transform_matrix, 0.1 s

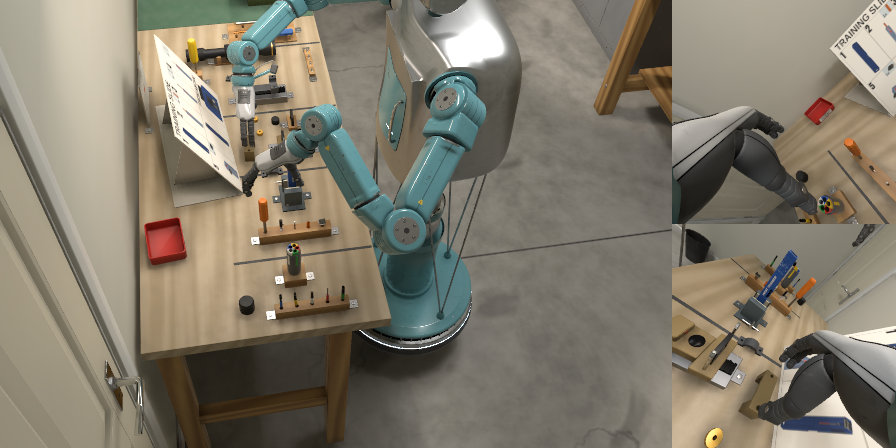R 489 -152 906, 1 1 -100, 18 98 1, 69, tips 15 5 124, 24 89 125, 6 89 125. L 457 258 1133, 0 0 -100, -100 0 0, 96, tips 15 12 123, 21 -106 124, 4 -106 125. Base. Camera 530 1354 2375, -12 -61 -78, -99 17 2
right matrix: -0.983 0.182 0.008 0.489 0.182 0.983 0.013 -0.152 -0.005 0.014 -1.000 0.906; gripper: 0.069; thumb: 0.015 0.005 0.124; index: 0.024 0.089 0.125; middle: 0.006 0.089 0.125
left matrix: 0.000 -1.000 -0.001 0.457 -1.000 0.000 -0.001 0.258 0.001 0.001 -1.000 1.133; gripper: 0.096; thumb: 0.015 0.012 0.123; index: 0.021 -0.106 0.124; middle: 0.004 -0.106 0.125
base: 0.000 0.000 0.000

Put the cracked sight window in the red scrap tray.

right matrix: -0.909 0.417 0.010 0.472 0.417 0.909 0.010 -0.150 -0.005 0.014 -1.000 0.936; gripper: 0.049; thumb: 0.015 0.016 0.124; index: 0.024 0.077 0.125; middle: 0.006 0.077 0.125
left matrix: 0.001 -1.000 -0.001 0.456 -1.000 -0.001 0.000 0.258 0.000 0.001 -1.000 1.133
